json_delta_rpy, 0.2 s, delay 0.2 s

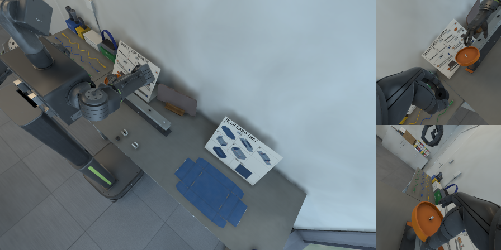R 360 189 205, 13 27 -95, 38 88 30, 81, tips 12 -10 103, 20 89 104, 5 90 105, -9 33 56, -18 33 51. L 251 462 317, -1 0 -100, -97 23 1, 22, tips 14 -20 104, 20 -54 106, 5 -54 105, -8 -36 47, -19 -35 43. Base. Camera -64 -666 1251, 44 21 -87, 62 -78 12

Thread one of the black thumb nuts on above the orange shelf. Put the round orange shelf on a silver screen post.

{"left": {"grip": 0.09, "thumb": {"thumb_x": -1.1, "thumb_y": 0.0, "thumb_z": 0.1}}}
